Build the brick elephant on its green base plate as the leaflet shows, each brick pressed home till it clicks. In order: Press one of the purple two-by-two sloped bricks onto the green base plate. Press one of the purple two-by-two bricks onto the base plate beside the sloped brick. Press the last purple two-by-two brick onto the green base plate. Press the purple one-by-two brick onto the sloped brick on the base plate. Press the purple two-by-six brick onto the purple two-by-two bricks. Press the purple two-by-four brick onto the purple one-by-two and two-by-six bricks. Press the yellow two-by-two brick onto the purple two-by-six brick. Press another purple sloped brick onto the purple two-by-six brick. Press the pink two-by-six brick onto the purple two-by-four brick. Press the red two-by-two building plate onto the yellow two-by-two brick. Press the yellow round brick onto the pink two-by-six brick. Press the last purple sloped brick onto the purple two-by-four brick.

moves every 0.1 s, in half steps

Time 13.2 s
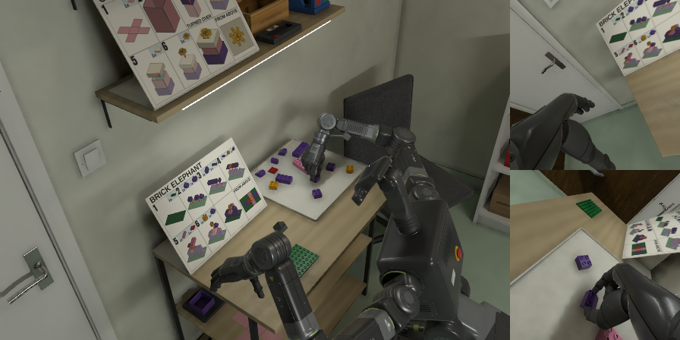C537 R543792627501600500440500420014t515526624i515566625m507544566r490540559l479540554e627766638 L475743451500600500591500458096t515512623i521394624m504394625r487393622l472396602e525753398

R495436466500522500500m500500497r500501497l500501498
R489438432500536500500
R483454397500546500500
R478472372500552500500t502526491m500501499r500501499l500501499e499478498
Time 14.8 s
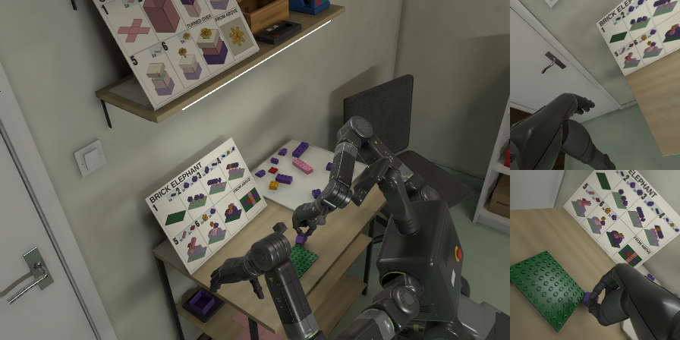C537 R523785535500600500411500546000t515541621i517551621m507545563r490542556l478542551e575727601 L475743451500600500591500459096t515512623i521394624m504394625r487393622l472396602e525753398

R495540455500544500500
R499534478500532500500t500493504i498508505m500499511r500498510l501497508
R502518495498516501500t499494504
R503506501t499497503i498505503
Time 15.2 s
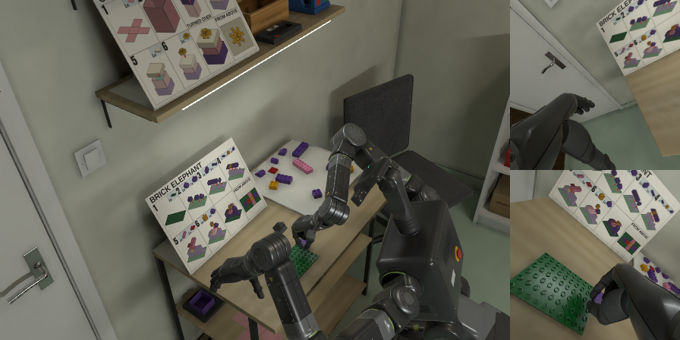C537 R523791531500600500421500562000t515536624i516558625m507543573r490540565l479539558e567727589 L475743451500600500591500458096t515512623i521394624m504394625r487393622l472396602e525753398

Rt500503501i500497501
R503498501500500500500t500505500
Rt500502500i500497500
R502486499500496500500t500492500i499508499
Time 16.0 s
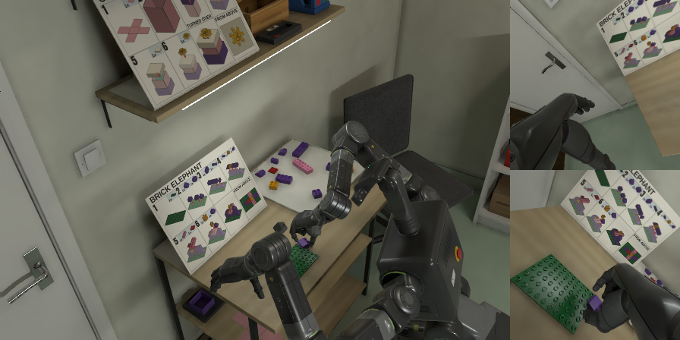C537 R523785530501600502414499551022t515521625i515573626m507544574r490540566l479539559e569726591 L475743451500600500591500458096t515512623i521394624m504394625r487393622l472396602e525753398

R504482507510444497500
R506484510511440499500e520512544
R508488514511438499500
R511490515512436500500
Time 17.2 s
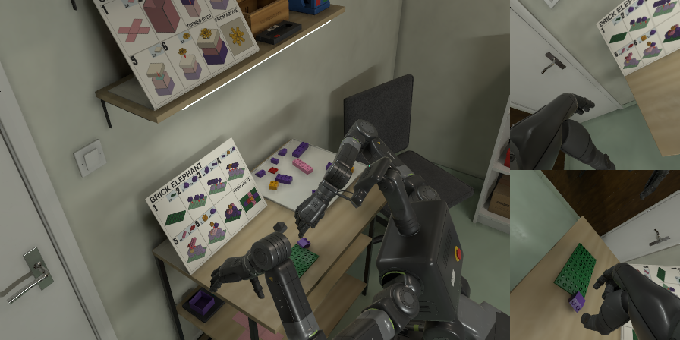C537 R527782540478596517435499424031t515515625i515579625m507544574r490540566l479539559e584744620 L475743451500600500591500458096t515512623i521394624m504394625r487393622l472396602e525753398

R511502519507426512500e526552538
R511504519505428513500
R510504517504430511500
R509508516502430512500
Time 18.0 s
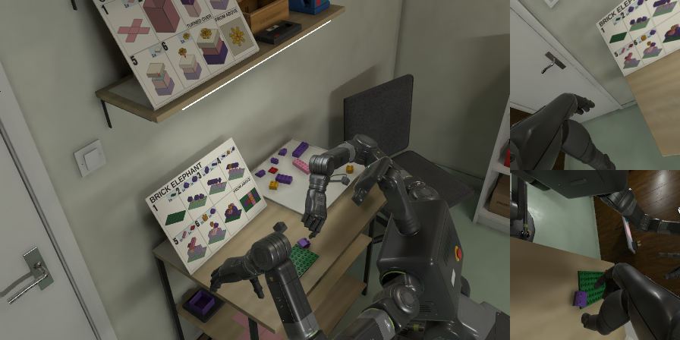C537 R529785544458590492515498401031t515515625i515579625m507544574r490540566l479539559e588765628 L475743451500600500591500458096t515512623i521394624m504394625r487393622l472396602e525753398

R501512506496442509500
R500512504496450509500
R502512503498456508500
R501510502498472505500
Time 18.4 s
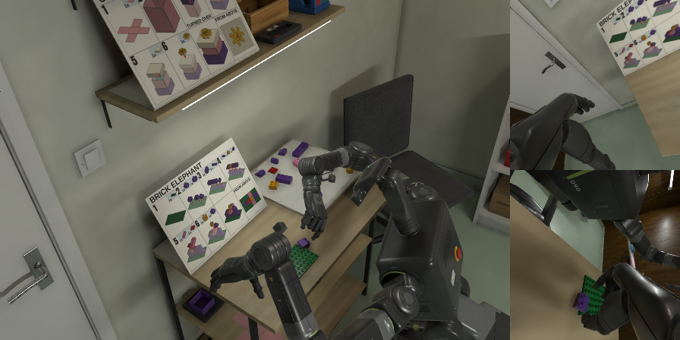C537 R528788544458587474550498413031t515515625i515579625m507544574r490540566l479539559e585771627 L475743451500600500591500458096t515512623i521394624m504394625r487393622l472396602e525753398

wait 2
R503498501500500500500
hold
R503502501
R502514495501498502500
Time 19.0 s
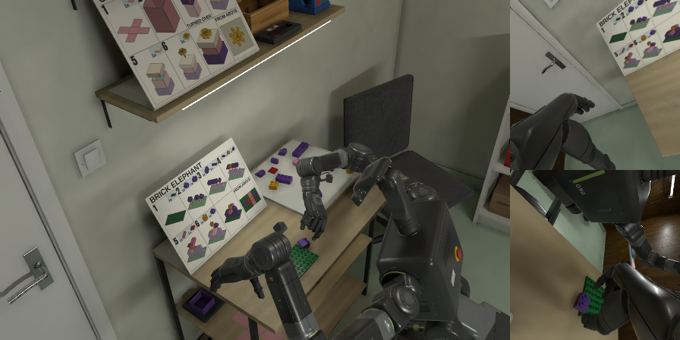C537 R528788544459587472553498415031t515515625i515579625m507544574r490540566l479539559e584773626 L475743451500600500591500458096t515512623i521394624m504394625r487393622l472396602e525753398

R500522491504496502500
R501516493
hold
R503498501
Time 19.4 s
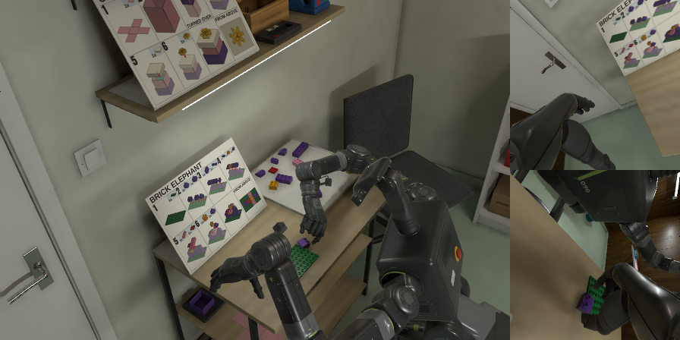C537 R528792543459587473554500416031t515515625i515579625m507544574r490540566l479539559e583774626 L475743451500600500591500458096t515512623i521394624m504394625r487393622l472396602e525753398

R503498501
Rt500503500i500499500
R499504498t500507500i500495500
R495514496
R492520493t500505500i500495500
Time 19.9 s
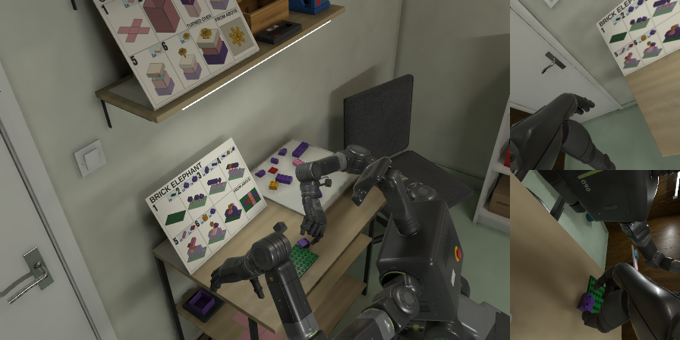C537 R528793542458587473554500416024t515520625i515575625m507544574r490540566l479539559e582775625 L475743451500600500591500458096t515512623i521394624m504394625r487393622l472396602e525753398

R493518495t500504500i500495500e495506496
R495510496t500504500i500495500
Rt500504500i500495500
Rt500504500i500495500
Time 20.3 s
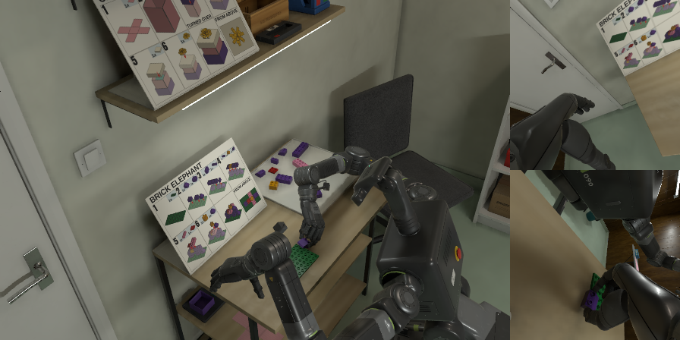C537 R526795541459587473554500416017t515524625i515570625m507544574r490540566l479539559e581775625 L475743451500600500591500458096t515512623i521394624m504394625r487393622l472396602e525753398

R503500501t500500499i500495500
Rt500507498i501493498
Rt501516496i502485496m500500497r500500497l500501498
Rt502525492i504477492l501500497
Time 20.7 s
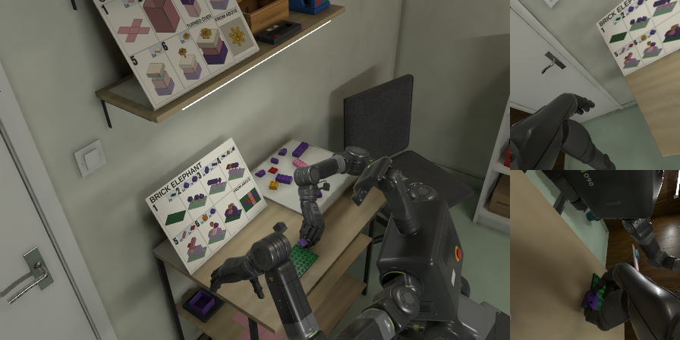C537 R526796541458587473554500416015t515526624i515567625m507544572r490540564l479539558e582775625 L475743451500600500591500458096t515512623i521394624m504394625r487393622l472396602e525753398

Rm500500497r500500497l501500497
Rt503525492i504477492m500500497r500500497l501501497
Rm500500497l501501498
R503498501m500500497r500500497l500500498
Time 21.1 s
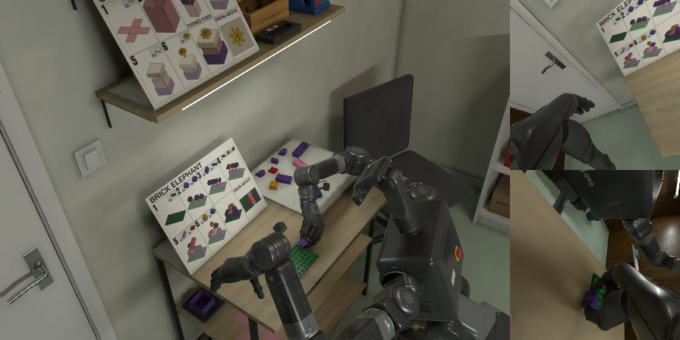C537 R526796541458587473554500416014t515527624i516567625m507544569r490540561l479540555e582775625 L475743451500600500591500458096t515512623i521394624m504394625r487393622l472396602e525753398

R503492501500502500500m500500497r500501497l500500498
R503476501500506500500
R502462499502514499500m500500497r500501497l500501498
R503462498502528496500
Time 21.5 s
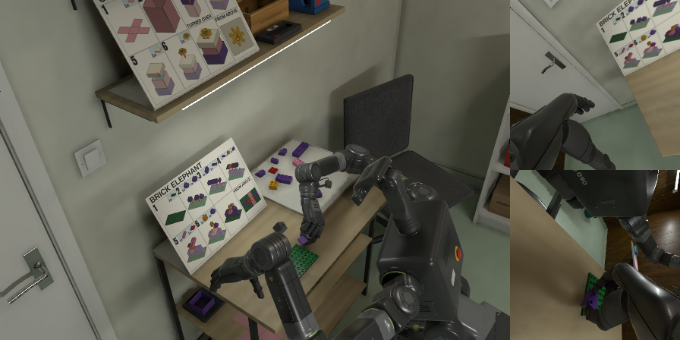C537 R526791541458587476549500413014t515527624i516567625m507544565r490541558l478540552e582773625 L475743451500600500591500458096t515512623i521394624m504394625r487393622l472396602e525753398

R502470496503544494500e514460508
R502476496504554491500m500501498r500501499l500501499e517454509
R502474495504558491500e515448506
R501472493501560490500e512446500
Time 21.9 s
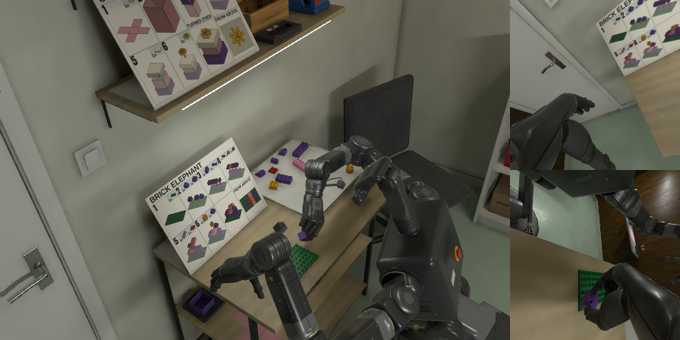C537 R526787541458590494516500401014t515527624i516567625m507545563r490542556l478541551e584765626 L475743451500600500591500458096t515512623i521394624m504394625r487393622l472396602e525753398

R500472488500564488500
R498472485498566488500
R495476480498568488500
R493482476496570489500
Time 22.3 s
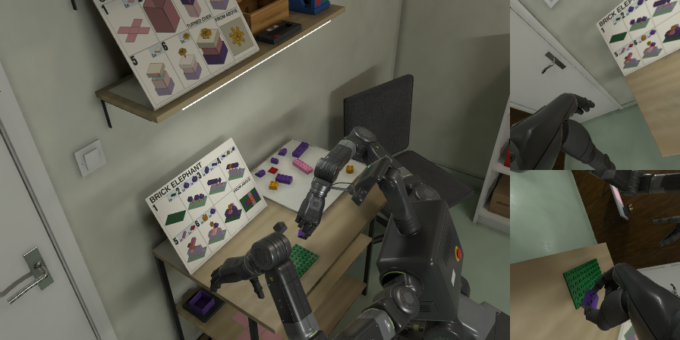C537 R525782538466594510472500404014t515527624i516567625m507545563r490542556l478541551e584753624 L475743451500600500591500458096t515512623i521394624m504394625r487393622l472396602e525753398

R494488473496572489500
R494494473494574490500e479438459
R493498476491574489500e478440453
R494504478490576490500e477446451
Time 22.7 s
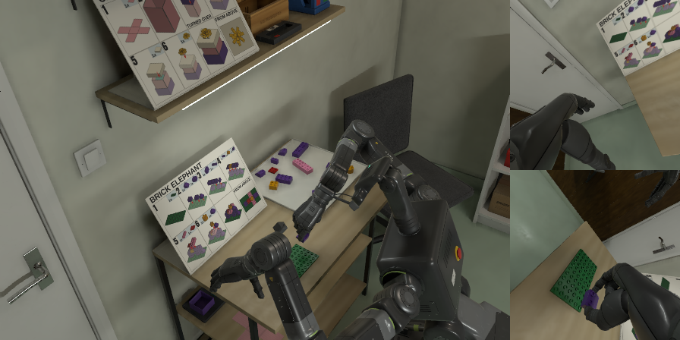C537 R524782534481596519431500428014t515527624i516567625m507545563r490542556l478541551e580741616 L475743451500600500591500458096t515512623i521394624m504394625r487393622l472396602e525753397

R495510482488576491500e476454449
R495514487489576493500
R495512491488574495500
R499514494488572495500
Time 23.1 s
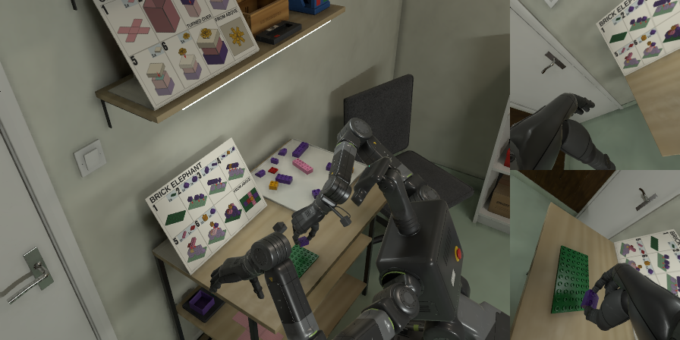C537 R523785532493598518407500464014t515527624i516567625m507545563r490542556l478541551e576733607 L475743451500600500591500458096t515512623i521394624m504394625r487393622l472396602e525753398

R500514496487572498500
R499514498487570498500t504524493r500501499e481476454
R500514500487568501500
R501512502488566502500
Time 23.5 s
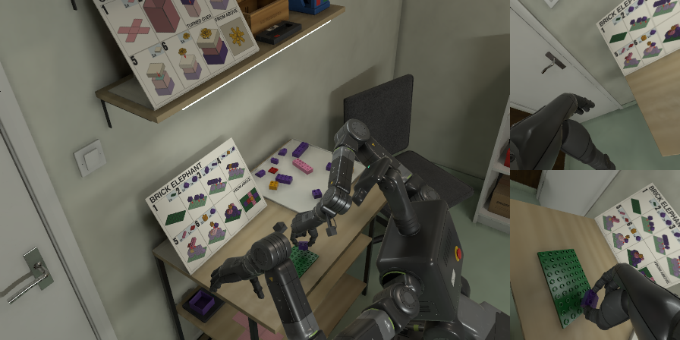C537 R523788531502600509401500516014t517527624i516567625m507545563r490543556l478541551e572729598 L475743451500600500591500458096t515512623i521394624m504394625r487393622l472396602e525753398

R503512501490562503500
R503510501490560503500
R503510501490556503500e486490462
R502510503491550505500
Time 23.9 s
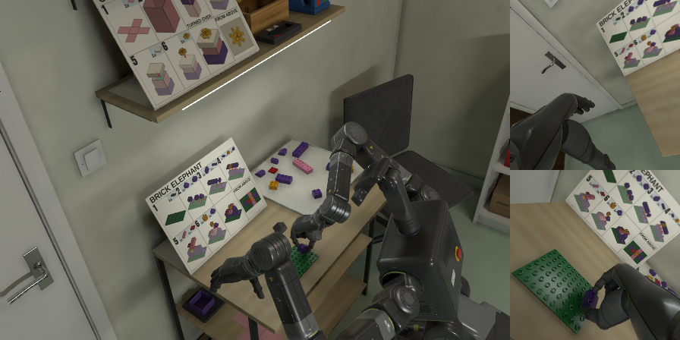C537 R523791530502600502415500552014t517527624i516567625m507545563r490543556l478541551e568727591 L475743451500600500591500458096t515512623i521394624m504394625r487393622l472396602e525753398

R504508502493540504500
R504504502497524502500
hold
hold
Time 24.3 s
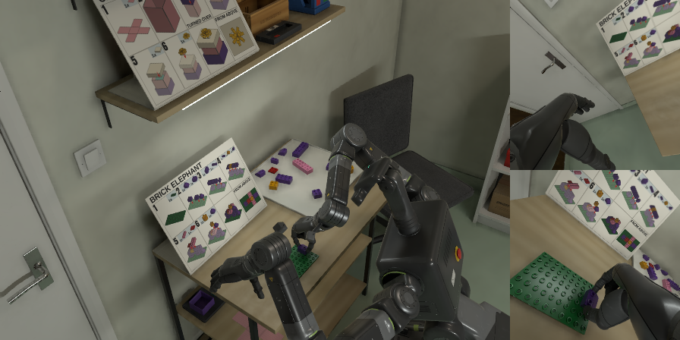C537 R523792531500600500423500564014t517527624i516567625m507545563r490543556l478541551e567726588 L475743451500600500591500458096t515512623i521394624m504394625r487393622l472396602e525753398

hold
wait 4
R505502504501496502500t501524492
R507504505501494502500
R507506505
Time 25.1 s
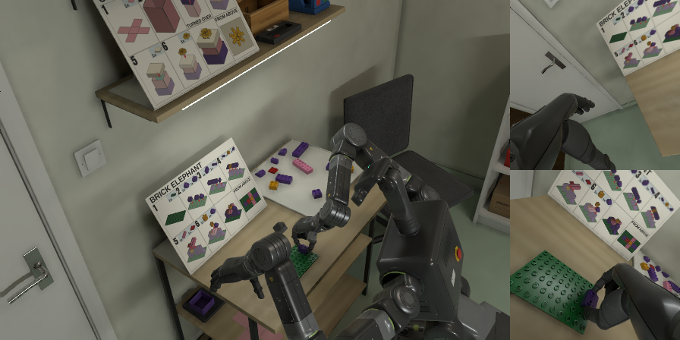C537 R523792531500600500421500562014t516527624i516567625m507545563r490543556l478541551e567726589 L475743451500600500591500458096t515512623i521394624m504394625r487393622l472396602e525753398

R506504503
R504504502
R503504501
R502504499
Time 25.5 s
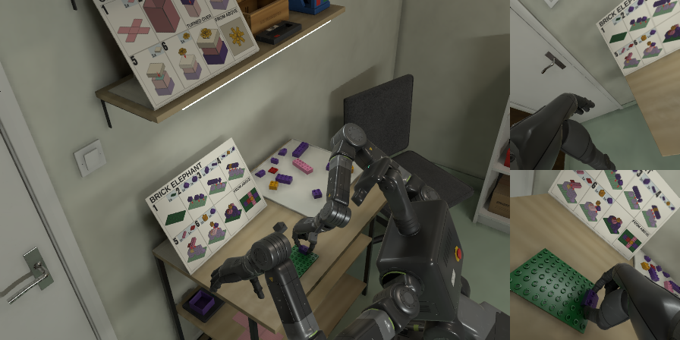C537 R524793531500600500421500562014t516527624i516567625m507545563r490543556l478541551e567727589 L475743451500600500591500458096t515512623i521394624m504394625r487393622l472396602e525753398

R502506499
R503514501
R503522501
R503524501
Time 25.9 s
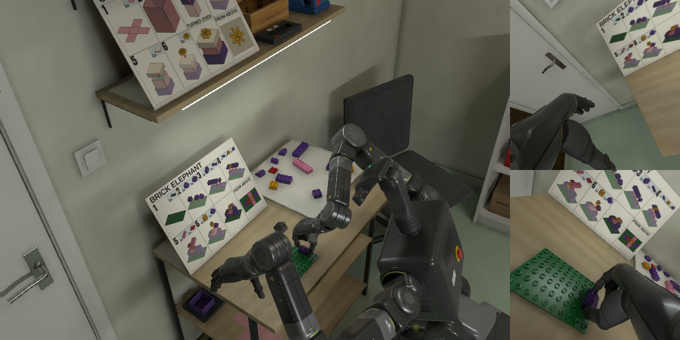C537 R523795531499600500422499562014t516527624i516567625m507545563r490543556l478541551e566728589 L475743451500600500591500458096t515512623i521394624m504394625r487393622l472396602e525753398

R503524501
hold
hold
R503508501
R503502501
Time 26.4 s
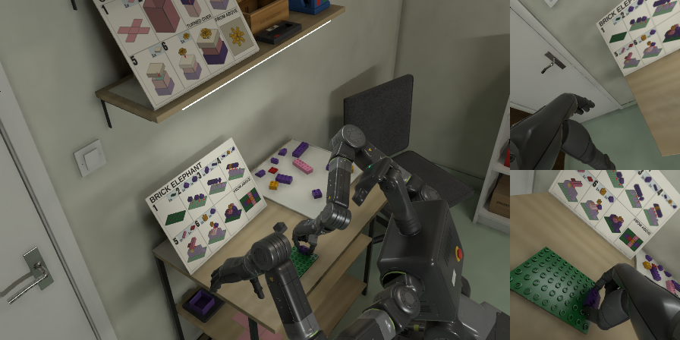C537 R523796531499600500421499562014t515527624i516567625m507545563r490543556l478541551e566728589 L475743451500600500591500458096t515512623i521394624m504394625r487393622l472396602e525753398

hold
hold
hold
R503500501
R503496501
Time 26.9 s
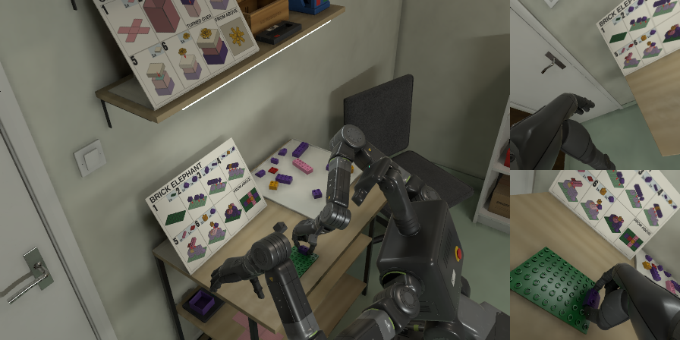C537 R523795531499600500421499562014t515527624i516567625m507545563r490543556l478541551e566728589 L475743451500600500591500458096t515512623i521394624m504394625r487393622l472396602e525753398

R503492501
R503490501
hold
hold
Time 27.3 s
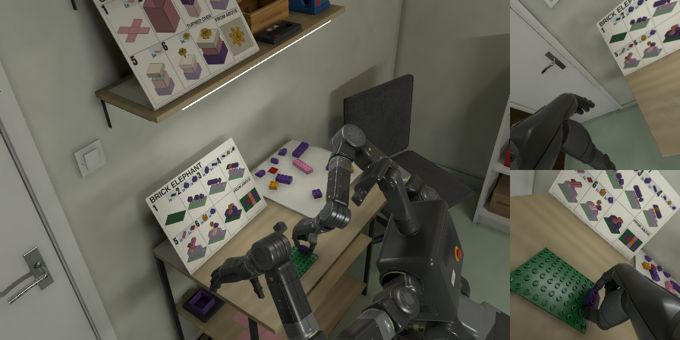C537 R523794531500600500421500562014t515527624i516567625m507545563r490543556l478541551e566728589 L475743451500600500591500458096t515512623i521394624m504394625r487393622l472396602e525753398

hold
R503498501
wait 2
R501500502500504500500
R501500502500506500500
R500502500
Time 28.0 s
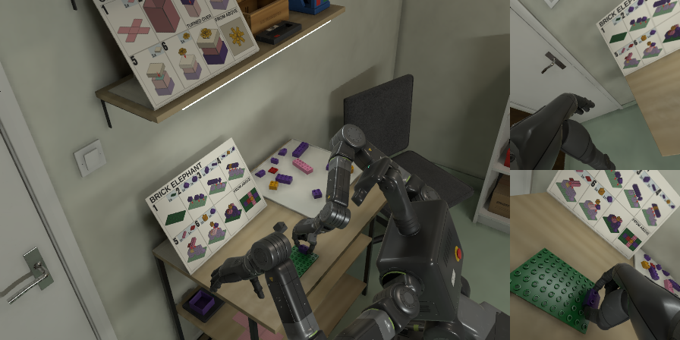C537 R523794531500600500423500563014t515527624i516567625m507545563r490543556l478541551e566728589 L475743451500600500591500458096t515512623i521394624m504394625r487393622l472396602e525753398

R502506499
R503510501
R503508501e499500498
hold
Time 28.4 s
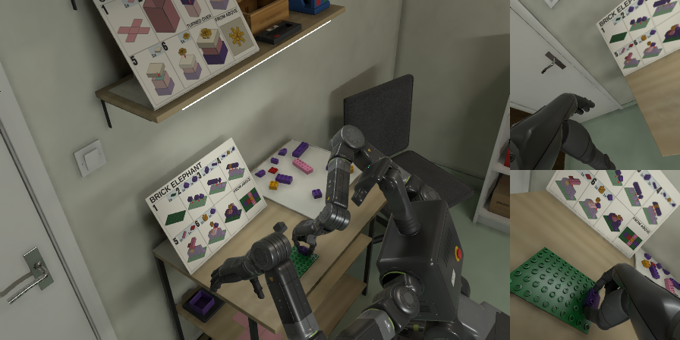C537 R523796531500600500423500564014t516527624i516567625m507545563r490543556l478541551e566728588 L475743451500600500591500458096t515512623i521394624m504394625r487393622l472396602e525753398

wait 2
R504500502t501518495i502482495
R504498502t500506499i500494499
Rt500499500i500501500
R503498501t500499500
R503496501t500499500i500502500
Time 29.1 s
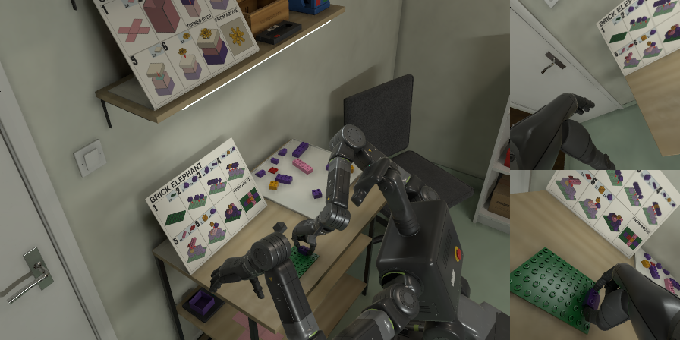C537 R523795531500600500423500564018t516525625i516569625m507545563r490543556l478541551e566727588 L475743451500600500591500458096t515512623i521394624m504394625r487393622l472396602e525753398

R503490501t500498500i500502500
R503470501t500493500i500505500m500500502r500499501l500499501
R506452499t500492500i500507500m500499506r500499502l501498503
R525458483t500494500i500505500r500498506l501498505
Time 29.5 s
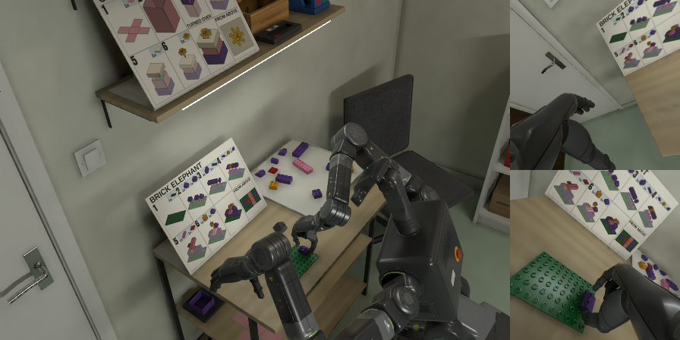C537 R524790531500600500423500564027t515518625i515575625m507544567r490542557l478540553e568726588 L475743451500600500591500458096t515512623i521394624m504394625r487393622l472396602e525753398

R542480469m499500506r500499504
R537504472m499500506r500497504
R517512486r500498503l500500502
R503518498r500499503
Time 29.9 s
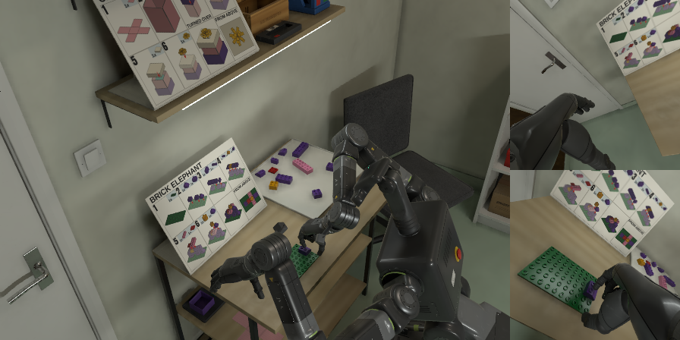C537 R529790526500600501423499564029t515517625i515576625m506544573r490539563l479539557e567724585 L475743451500600500591500458096t515512623i521394624m504394625r487393622l472396602e525753398

R501520502l500500502e494506497
R503524501r500500502e494504497
R505528502499500498500r500501502l500500502
Ri499502501
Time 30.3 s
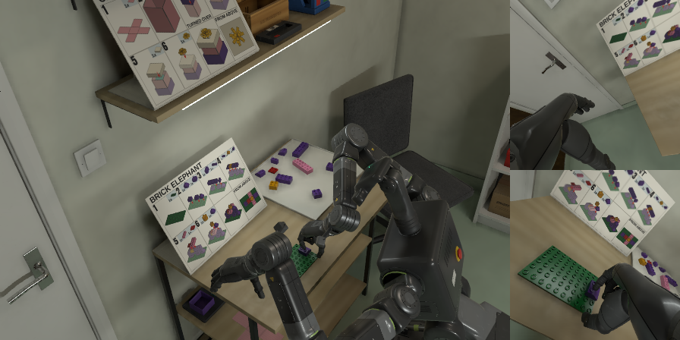C537 R529792526498600501423498564028t515516625i515575624m506544574r490540565l478539559e567724584 L475743451500600500591500458096t515512623i521394624m504394625r487393622l472396602e525753398

R504522502i499502501
R503504501
R503486501i500503502
R503466501i500504501
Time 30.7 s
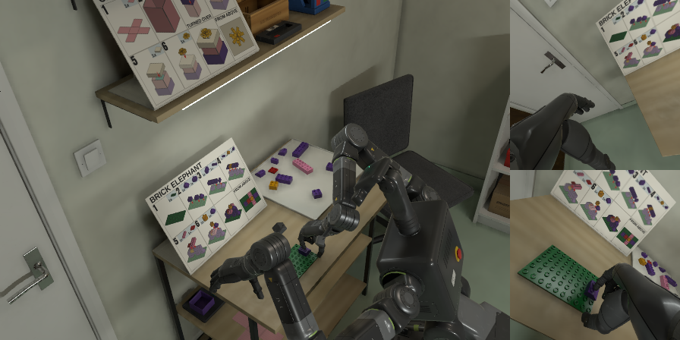C537 R529792526499600501423499564028t515516625i515576625m506544574r490540566l478539559e567724584 L475744451500600500591500458096t515512623i521394624m504394625r487393622l472396602e525753398

R504454502
R505462502i500500499
Ri500499500
Ri500498500
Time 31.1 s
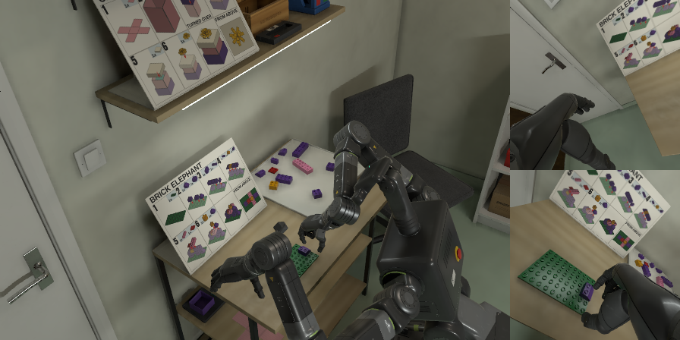C537 R529786526500600500423500564029t515516625i515578626m506544574r490540566l478539559e569722585 L475743451500600500591500458096t515512623i521394624m504394625r487393622l472396602e525753398

hold
hold
R503482514500506500500
R506468531500512500500
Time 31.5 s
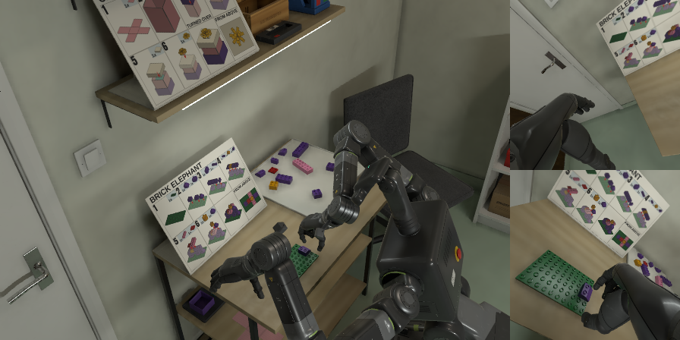C537 R529784528500600500424500566029t515516625i515577626m506544574r490540566l478539559e569722586 L475743451500600500591500458096t515512623i521394624m504394625r487393622l472396602e525753398

R509466561500520500500
R515476591500522500500
R518486621500526500500e554504584
R521494635500526500500e565512594
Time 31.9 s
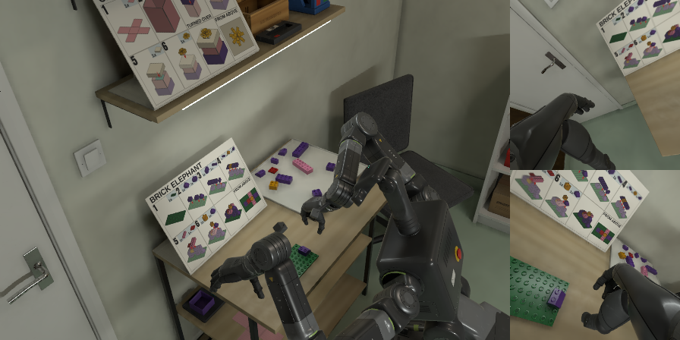C537 R532780542500600500433500575029t515516625i515577626m506544574r490540566l478539559e577721597 L475743451500600500591500458096t515512623i521394624m504394625r487393622l472396602e525753398

R523496646500528500500e573520597
R524498647500528500500
R522498648502530499500
R522500648503530501500
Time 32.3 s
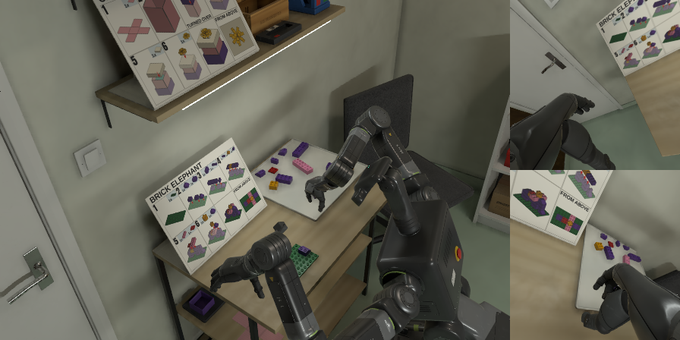C537 R537780574500600499451501587029t515516625i515577626m506544574r490540566l478539559e593727615 L475743451500600500591500458096t515512623i521394624m504394625r487393622l472396602e525753398

R521502642503528501500e580540568
R520506633500528500500e574538554
R518514616500526500500
R515524595502524499500
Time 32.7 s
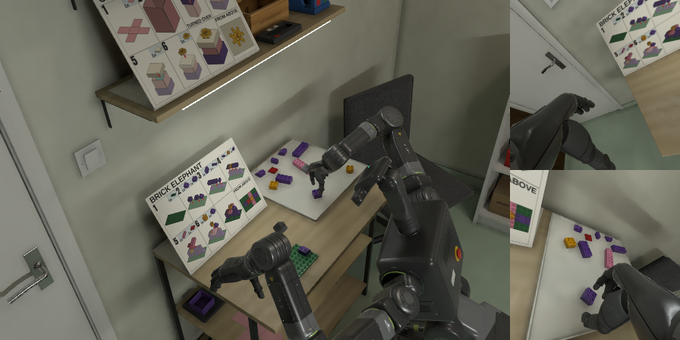C537 R541782598500600499467501594029t515516625i515577626m506544574r490540566l478539559e608734626 L475743451500600500591500458096t515512623i521394624m504394625r487393622l472396602e525753398

R511536565503522501500
R507542537503520501500
R503530514
hold
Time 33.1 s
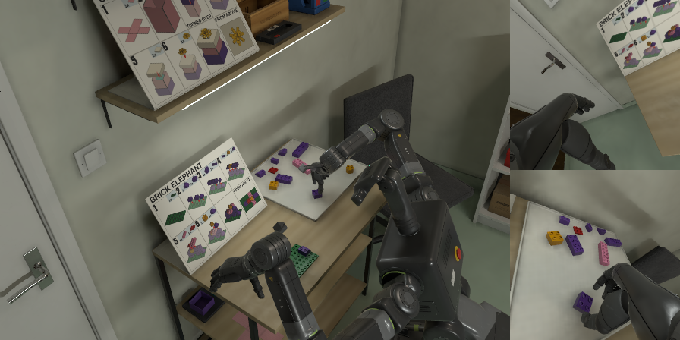C537 R542789605500600500477500597029t515516625i515577626m506544574r490540566l478539559e610740629 L475743451500600500591500458096t515512623i521394624m504394625r487393622l472396602e525753398

hold
R502498499500500500500
hold
R500506500t500505500i500494500
R500518500
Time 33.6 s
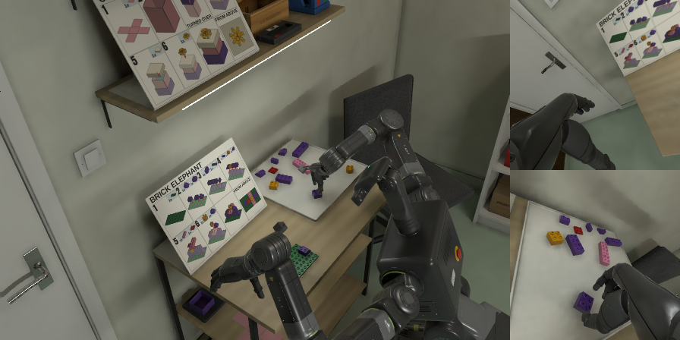C537 R542790605500600500477500597025t515519625i515574626m506544574r490540566l478539559e610740629 L475743451500600500591500458096t515512623i521394624m504394625r487393622l472396602e525753398

R500528500t500505500i500494500
R503528501t500505500i500494500
R503518501i500494500
R503508501t500505500i500494500
